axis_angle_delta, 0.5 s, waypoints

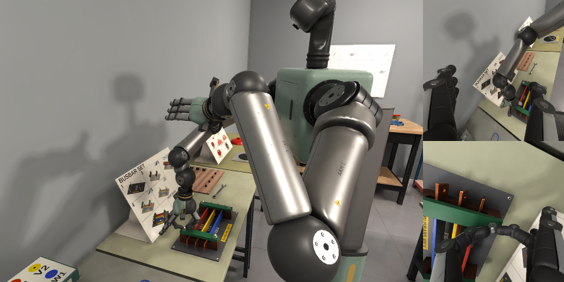R 484 -57 901, 5 0 -100, 100 6 5, 8, tips 0 -15 128, 23 89 140, 0 11 130, -23 77 145. L 434 49 1381, 37 -85 -37, -88 -21 -42, 126, tips 0 76 145, 23 -74 147, 0 -74 147, -23 -74 147. Base. Camera 395 782 1548, -2 -95 -31, -100 2 1

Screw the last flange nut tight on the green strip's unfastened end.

right position: -0.3 -0.2 -0.1; rotation: 0.01 0.01 1.00 26.0; gripper: 1.6; thumb: 0.0 -0.5 0.0; index: 0.0 0.2 -0.2; middle: 0.0 0.6 0.0; ring: 0.0 0.5 -0.3
left position: 0.0 -0.1 0.0; rotation: 0.79 -0.61 -0.08 0.1
base: 0.0 0.0 0.0
